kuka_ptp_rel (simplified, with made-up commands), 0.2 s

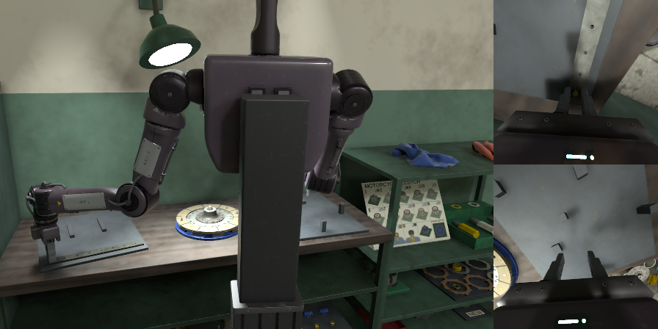R joints 22 -4 17 76 -55 -102 48, 537 -234 127, 0 0 -100, -14 -99 0, 45. L joints 2 16 70 70 -38 -84 -92, 243 633 31, 0 0 -100, -85 -52 0, 19. Torso joints 875. Base. Camera -927 139 689, 95 -10 -29, -9 -100 3

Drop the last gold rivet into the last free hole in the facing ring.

L: GRIP(0.4)
